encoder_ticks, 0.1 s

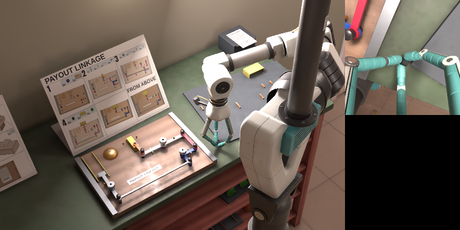R joints 48 62 -71 119 -116 82 -14, 352 -220 23, 0 1 -100, -34 -94 -1, 6, tips 0 -7 196, 11 3 198, -10 3 198. Torso joints 471. Base. Camera -389 808 1395, 49 -53 -70, -76 -65 -4
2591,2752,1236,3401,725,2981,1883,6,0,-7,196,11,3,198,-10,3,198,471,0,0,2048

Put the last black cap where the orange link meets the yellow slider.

2576,2839,1270,3435,792,2885,1831,0,0,-1,194,-5,-3,192,6,-3,192,471,0,0,2048
